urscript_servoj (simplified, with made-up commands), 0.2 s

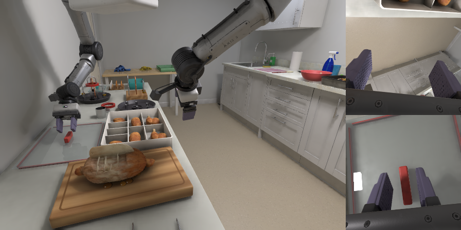R joints -33 18 -22 103 29 -25 144, 210 -127 61, 51 48 -72, 69 -73 0, 40. L joints -26 76 -45 127 65 -56 -7, 40 329 189, -48 -29 -83, -59 -60 55, 94. Torso joints 767. Base. Camera 599 613 393, -80 -47 -36, -51 86 -1
right: servoj([-0.5742, 0.3138, -0.3881, 1.7929, 0.5007, -0.4404, 2.5094])
right: rq_move(147)
left: servoj([-0.4460, 1.3261, -0.7938, 2.2153, 1.1281, -0.9817, -0.1154])
left: rq_move(0)
set_torso([0.767])
set_base([0.000, 0.000, 0.0000])

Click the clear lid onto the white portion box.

right: servoj([-0.5413, 0.3055, -0.4085, 1.7195, 0.5219, -0.3985, 2.4907])
